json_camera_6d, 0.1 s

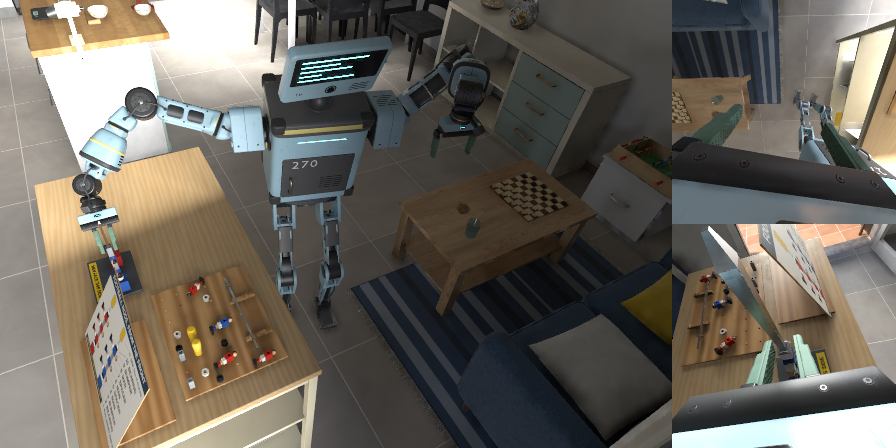R -720 77 1521, 30 95 5, -87 30 -39, 27. L 364 -230 1523, -8 70 71, -97 13 -23, 110. Base. Camera 1403, 8 -70 -71
{"right": {"position": [-0.720, 0.077, 1.521], "rotation": [0.386, -0.069, -0.920, -0.873, 0.295, -0.388], "gripper": 0.027}, "left": {"position": [0.364, -0.230, 1.523], "rotation": [0.248, 0.702, -0.667, -0.966, 0.125, -0.227], "gripper": 0.110}, "base": [0.000, 0.000, 0.000]}

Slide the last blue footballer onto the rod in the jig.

{"right": {"position": [-0.728, 0.057, 1.524], "rotation": [0.385, -0.067, -0.920, -0.874, 0.294, -0.387], "gripper": 0.027}, "left": {"position": [0.364, -0.230, 1.523], "rotation": [0.248, 0.702, -0.667, -0.966, 0.125, -0.227], "gripper": 0.110}, "base": [0.000, 0.000, 0.000]}
